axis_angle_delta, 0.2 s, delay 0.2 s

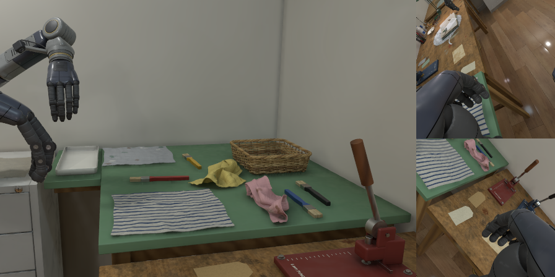R 469 -191 222, 0 0 -100, 91 42 0, 60, tips 15 10 124, 21 84 126, 4 85 125, -12 85 122, -28 87 109. L 419 329 223, 0 0 -100, -21 98 0, 60, tips 15 -10 124, 21 -84 126, 4 -85 125, -12 -85 122, -28 -87 109. Base. Camera 668 -724 385, 13 97 -21, 99 -13 2

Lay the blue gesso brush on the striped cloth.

right position: 0.0 -0.1 0.0; rotation: 0.98 -0.03 -0.17 0.1; gripper: 6.0; thumb: 0.0 0.0 0.0; index: 0.0 0.0 0.0; ring: 0.0 0.0 0.0; little: 0.0 0.0 0.0
left position: 0.0 -0.1 0.0; rotation: 0.88 -0.05 -0.47 0.1; gripper: 6.0; thumb: 0.0 0.0 0.0; index: 0.0 0.0 0.0; middle: 0.0 0.0 0.0; ring: 0.0 0.0 0.0; little: 0.0 0.0 0.1
base: -0.2 1.2 0.5
